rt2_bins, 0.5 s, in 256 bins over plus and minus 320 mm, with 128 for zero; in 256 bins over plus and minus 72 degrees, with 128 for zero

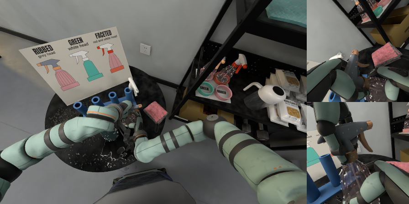R 523 25 67, 56 66 -50, 77 -64 0, 60, tips 13 4 105, 18 74 105, 3 79 105. L 519 17 145, 0 0 -100, -84 55 0, 26, tips 14 -19 104, 18 -57 105, 5 -58 105. Base. Head -12 34. Camera 334 -17 636, 41 -17 -90, -17 -98 10

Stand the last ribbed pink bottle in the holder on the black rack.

0 127 128 128 129 128 191 113 128 128 128 128 128 128 128 128 128 128 129 128 127 128 21 227 127 128 128 128 127 129 128 128 128 128 128 128 128 128
